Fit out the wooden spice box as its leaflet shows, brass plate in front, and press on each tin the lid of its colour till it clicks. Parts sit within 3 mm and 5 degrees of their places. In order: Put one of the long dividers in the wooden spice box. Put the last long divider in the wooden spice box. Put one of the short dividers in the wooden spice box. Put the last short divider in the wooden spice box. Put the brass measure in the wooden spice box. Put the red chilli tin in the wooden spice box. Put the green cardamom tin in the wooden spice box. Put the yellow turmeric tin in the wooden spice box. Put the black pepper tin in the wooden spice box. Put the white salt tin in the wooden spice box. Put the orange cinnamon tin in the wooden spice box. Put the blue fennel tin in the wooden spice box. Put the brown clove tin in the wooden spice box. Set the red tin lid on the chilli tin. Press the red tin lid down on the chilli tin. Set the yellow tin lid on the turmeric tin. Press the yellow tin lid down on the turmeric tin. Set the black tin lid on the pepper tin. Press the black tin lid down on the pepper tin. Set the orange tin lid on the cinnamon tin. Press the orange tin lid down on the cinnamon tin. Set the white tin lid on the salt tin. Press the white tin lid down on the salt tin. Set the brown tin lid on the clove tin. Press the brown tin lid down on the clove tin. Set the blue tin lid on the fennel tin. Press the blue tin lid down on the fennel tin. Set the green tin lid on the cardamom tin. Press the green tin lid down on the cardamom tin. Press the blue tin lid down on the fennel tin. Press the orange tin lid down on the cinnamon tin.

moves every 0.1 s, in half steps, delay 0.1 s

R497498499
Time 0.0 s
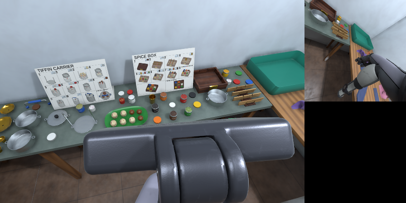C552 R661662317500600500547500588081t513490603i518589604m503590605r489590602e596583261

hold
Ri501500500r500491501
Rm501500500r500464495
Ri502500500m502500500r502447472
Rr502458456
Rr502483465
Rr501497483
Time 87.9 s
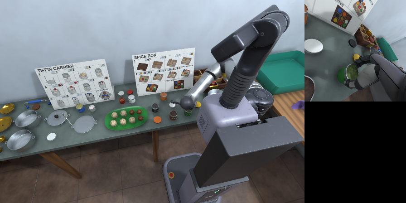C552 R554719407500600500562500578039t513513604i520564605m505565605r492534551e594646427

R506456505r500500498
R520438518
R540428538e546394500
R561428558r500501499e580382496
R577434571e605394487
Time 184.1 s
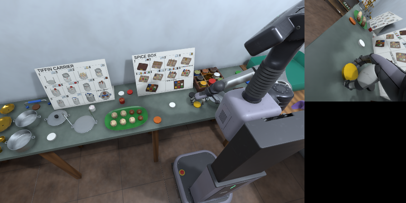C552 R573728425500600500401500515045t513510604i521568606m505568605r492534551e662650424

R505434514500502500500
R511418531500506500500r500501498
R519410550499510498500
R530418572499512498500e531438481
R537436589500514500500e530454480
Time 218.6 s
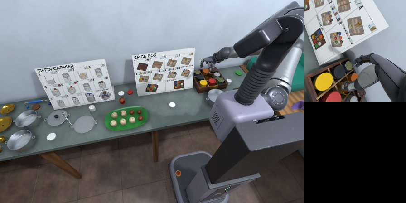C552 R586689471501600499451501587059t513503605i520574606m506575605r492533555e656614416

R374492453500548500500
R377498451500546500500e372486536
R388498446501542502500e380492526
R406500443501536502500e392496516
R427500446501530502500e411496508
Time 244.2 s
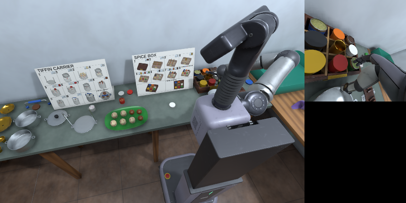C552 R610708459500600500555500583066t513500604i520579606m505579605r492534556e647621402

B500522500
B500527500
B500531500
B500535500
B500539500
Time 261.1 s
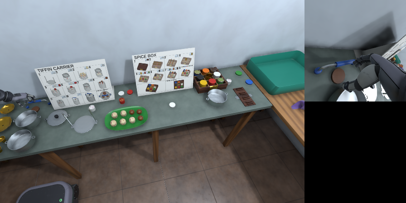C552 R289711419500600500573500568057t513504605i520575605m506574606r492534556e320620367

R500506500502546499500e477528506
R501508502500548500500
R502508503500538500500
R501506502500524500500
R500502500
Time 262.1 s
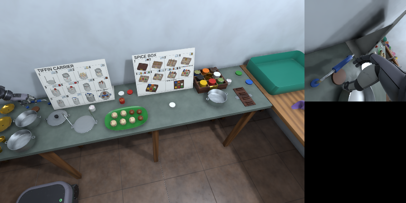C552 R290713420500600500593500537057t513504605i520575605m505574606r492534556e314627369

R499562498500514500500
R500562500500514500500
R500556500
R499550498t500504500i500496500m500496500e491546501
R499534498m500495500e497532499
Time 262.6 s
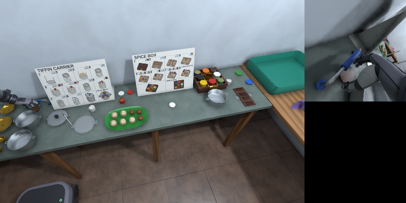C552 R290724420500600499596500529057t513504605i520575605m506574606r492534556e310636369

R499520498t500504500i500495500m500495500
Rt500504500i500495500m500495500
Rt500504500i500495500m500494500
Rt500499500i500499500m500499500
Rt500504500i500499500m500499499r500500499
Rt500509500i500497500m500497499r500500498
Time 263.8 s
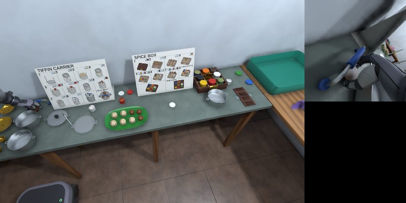C552 R290728420500600499596500528045t513510605i520568605m505568605r492534552e309640370

R503476483i500495500r500500498
R504452481
R503428483500498500500
R503412486500490500500r500501498
R504408485500480500500e539422490
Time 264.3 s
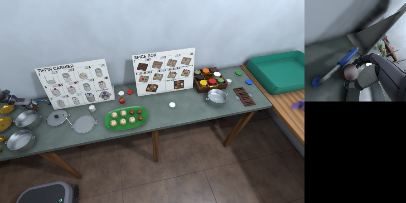C552 R290721417500600500596500529045t513510605i520568605m505568605r492534549e312634370

R509420482500470500500
R510440476500462500500
R514462471500458500500r500501499
R516478467500458500500
R517490464500458500500
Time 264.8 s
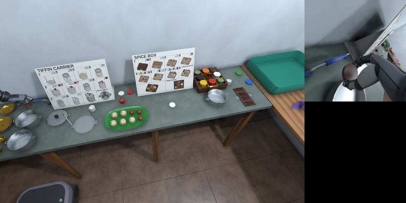C552 R292708414500600500588500548045t513510605i520568605m505568605r492535548e320619367

R517494462500458500500e545470484
R517498462500458500500e546476486
R519498460500458500500
R515498468500466500500
R509498477499478498500
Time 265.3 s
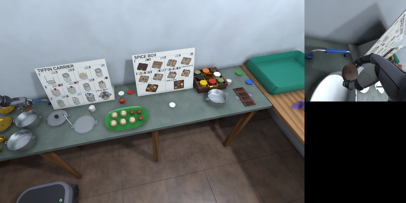C552 R296707406500600500567500574045t513510605i520568605m506568605r492536547e329612364

hold
hold
R499500498500500500500
hold
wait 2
B500498500
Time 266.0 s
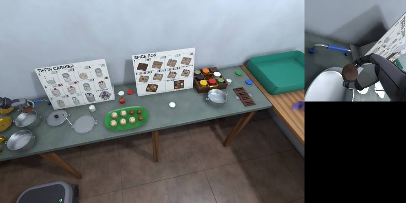C552 R297707404500600500562500578045t513510605i520568605m506568605r492536547e332611363

B500495500
B500490500
B500486500
B500482500
B500479500
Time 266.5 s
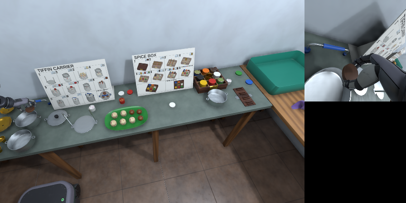C552 R300707405500600500562500578045t513510605i520568605m506568605r492536547e335611363

B500475500
B500471500
B500466500
B500463500
B500459499
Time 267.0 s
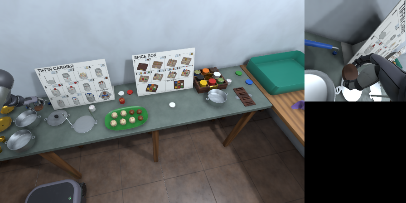C552 R315707408500600500562500578045t513510605i520568605m506568605r492536547e348611366

B500456499
B500452500
B500450500
B500446500
B500443500
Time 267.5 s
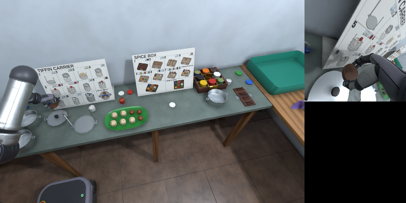C552 R339707413500600500562500578045t513510605i520568605m506568605r492536547e371611371

B500440500
B500438499
B500435499
B500433500
B500430500
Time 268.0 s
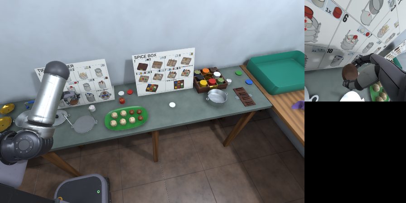C552 R370707419500600500562500578045t513510605i520568605m506568605r492536547e401611377

B500428500
B500427499
B500425499
B499424500
B499422500
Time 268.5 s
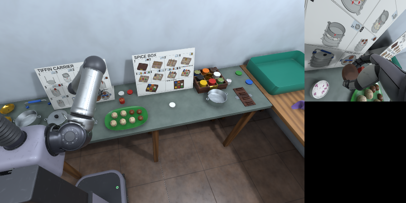C552 R407707426500600500563500578045t513510605i520568605m506568605r492536547e438611384

B500421500
B500420499
B500420499
B500419499
B500419500
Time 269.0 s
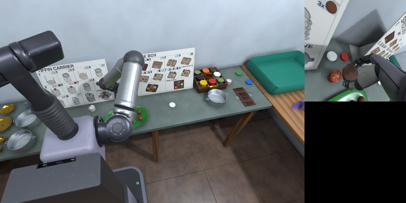C552 R443707434500600500563500578045t513510605i520568605m506568605r492536547e478611392

B500419500
B500419500
B500419500
B500420499
B500421499
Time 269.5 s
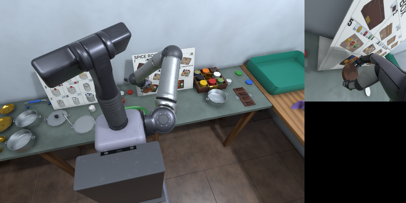C552 R488707442500600500563500578045t513510605i520568605m506568605r492536547e519611400

B500422500
B500423500
B500425500
B500426499
B500428499
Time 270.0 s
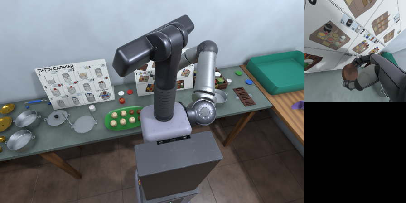C552 R527707450500600500563500578045t513510605i520568605m506568605r492536547e558611408

B500430500
B500432500
B500434500
B500436499
B500439500
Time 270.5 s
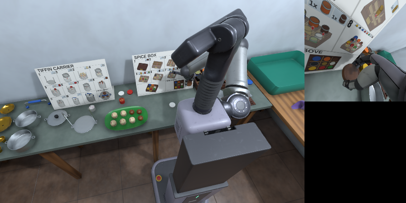C552 R562707457500600500563500578045t513510605i520568605m506568605r492536547e593611415

B500442500
B499446500
B499449499
B500451499
B500454500
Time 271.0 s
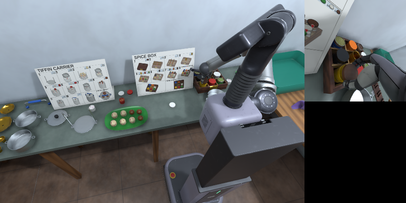C552 R588707462500600500563500578045t513510605i520568605m506568605r492536547e622611420

B500458500
B500462500
B500466500
Rt500510499i499494499m500496500r500501500 B500470500
B500473500
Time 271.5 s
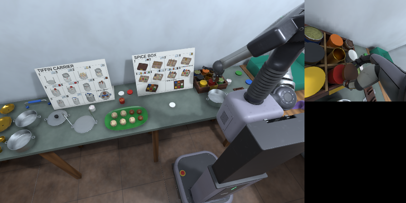C552 R608707466500600500563500578045t513510605i520568605m506568605r492536547e642611424

B500477500
B500481500
B500485500
B500489500
B500493500
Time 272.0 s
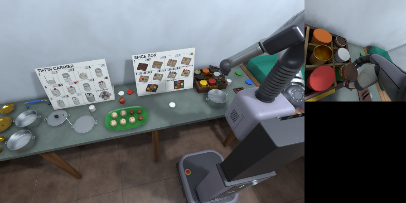C552 R620707468500600500563500578045t512509605i520567605m506568606r492537547e653611426

hold
hold
hold
R494498526
R490498556
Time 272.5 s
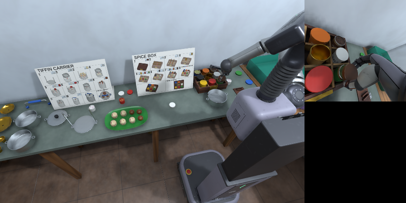C552 R621707468500600500563500578045t512509605i520567605m506568606r492537547e655611427

R481498593
R476500611
R474498615e464548522
R475498605502498499500
R479498587
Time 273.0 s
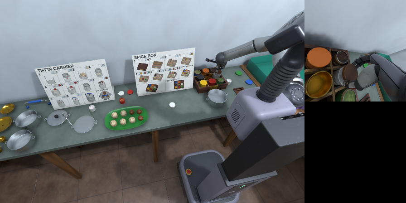C552 R618707485500600499563500577045t512509605i520567605m506568606r492537547e649616430

R484498569
R488498542
hold
hold
hold
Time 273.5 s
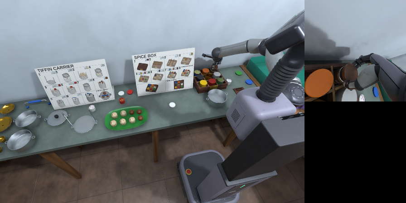C552 R615707499501600500563500578045t512509605i520567605m506568606r492537547e643623432

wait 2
R500508500499500498500
R499518503498500494500
R498524501
R497524499
R497522499499500498500
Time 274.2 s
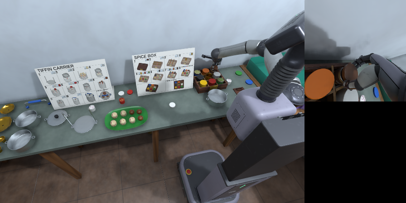C552 R615709500503600499563499578045t512509605i520567605m506568606r492537547e642625433

R499520498
R499514498
hold
hold
hold
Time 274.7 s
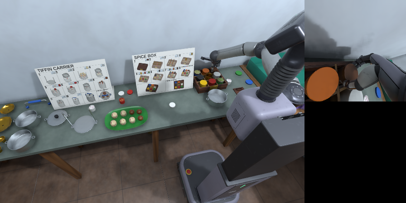C552 R615713500503600499563499578045t512509605i520567605m506568606r492537547e640628433

R499498498t501505500i500497500m500497500
Rt500499500i500499500m500499500
R499496498t500498500i500501500m500502500
R499494498t500498500i500503500m500503500
R499484496502500503500t500497500i500504500m500504500
R499476496503500508500t500496500i500505500m500505500r500499502
R499476496t500498500r500499504
Rr500499504
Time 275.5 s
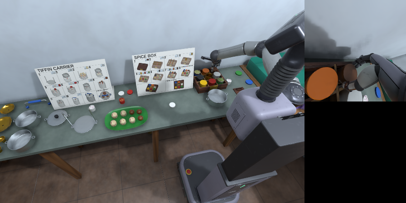C552 R615712500503600499563499578053t512506605i520571605m506571606r492537547e641626433

Rr500499505
Rt500504500i500495500m500496499r500498505
Rt500512500i500487500m500488499
Ri500487500m500488500
Rt500510500i500495500m500493500
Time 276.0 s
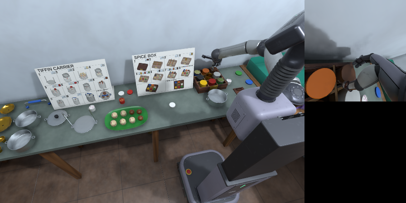C552 R615710499500600500563500578052t512507605i520571605m506572605r492534554e642625433

Rt500503500i500497500m500495500
Rt500503500i500498500
Ri500497500
Ri500499500
hold
R499502498
R499508498
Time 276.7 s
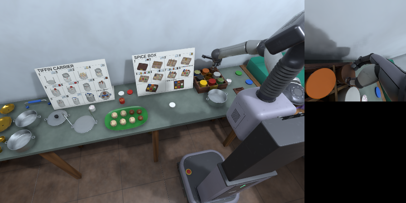C552 R615710499500600500563500578028t512518605i520559605m506559605r492533555e642625433

R499512498
R499514498
R501518497
R501522497e502518503
hold
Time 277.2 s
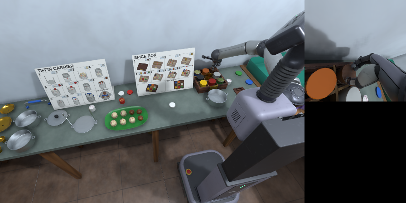C552 R615710499500600500563500578028t512518605i520559605m506559605r492533555e642626433

Rt501501500
hold
hold
R499508498500500500500m499501501
R499496498
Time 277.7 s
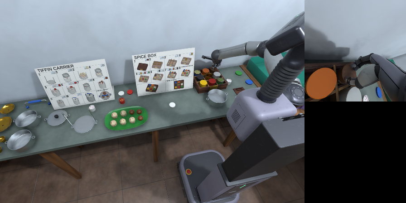C552 R615711499500600501563500578028t512518604i520559605m506559605r492533555e643627433

R499484498t501501500
R503472498t501496500i500505500m500505500
R523462491500494500500t500487500i500513500m500513500
R548462482499486498500t500486500i500514500m501514500
R580480472499476498500
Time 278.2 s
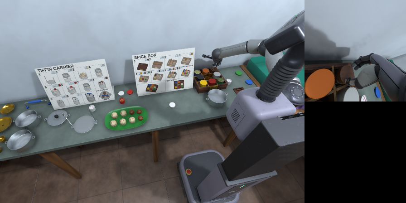C552 R615708499500600500562500578033t513517604i520563605m505563606r492533555e644623432

R604500465499470498500t500495500m500504500e605468472
R617516462500466500500e617480466
R622522458500464500500
R622522458500462500500
R620522456498462501500
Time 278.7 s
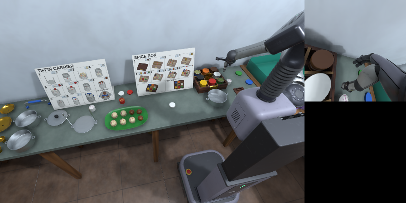C552 R636707493500600501545499589058t513504605i520575605m505575606r492533555e664617427

R620522456498464501500
R619522458498464501500
R619522458500464500500
R615522460500466500500
R605520462500468500500
